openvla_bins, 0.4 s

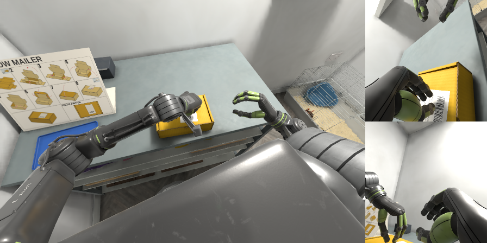R 201 -55 528, -93 -1 36, -18 -85 -49, 23, tips 15 28 124, 21 66 125, 3 66 125, -13 67 122, -28 69 110. L 35 -39 598, -4 29 95, -71 67 -24, 10, tips 15 -34 124, 21 -59 126, 4 -60 126, -12 -60 122, -28 -62 109. Base. Head -24 59. Camera 601, 0 -51 -86

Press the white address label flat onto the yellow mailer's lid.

128 128 128 128 128 128 62 128 128 128 128 128 128 128 128 128 128 128 128 128 128 128 130 144 141 128 128 128 27 128 128 128 128 128 128 128 128 128 128 128 128 128 128 128 128 128 128 128 128
